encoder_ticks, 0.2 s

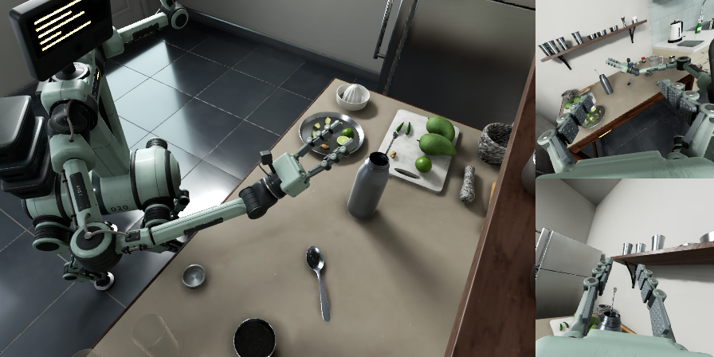R joints 74 78 -75 90 -88 -36 -6, 704 -474 328, 81 12 57, 14 -99 0, 46. L joints 85 34 -9 126 -80 84 25, 354 46 454, 36 -91 -19, -93 -36 -7, 116. Torso joints 234. Camera 436 -972 848, 14 62 -77, 98 -21 1
2886,2933,1199,3073,1043,1640,1974,46,3020,2439,1947,3482,1138,3001,2336,116,234

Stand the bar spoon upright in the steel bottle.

done
